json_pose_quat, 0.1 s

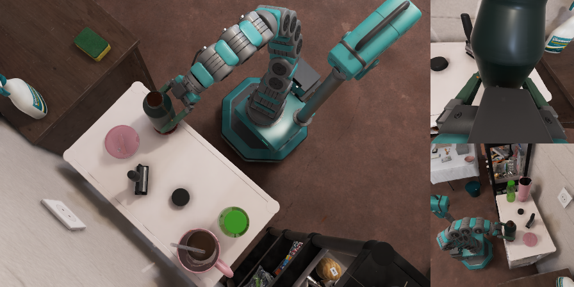R 493 -112 991, 88 -13 -46, -14 -99 1, 75. Camera 568 212 1974, -15 -15 -98, -73 68 0
{"arm": {"position": [0.493, -0.112, 0.991], "rotation": [0.041, 0.851, -0.059, 0.520], "gripper": 0.075}}

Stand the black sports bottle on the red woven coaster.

{"arm": {"position": [0.492, -0.112, 0.984], "rotation": [0.036, 0.852, -0.061, 0.519], "gripper": 0.070}}
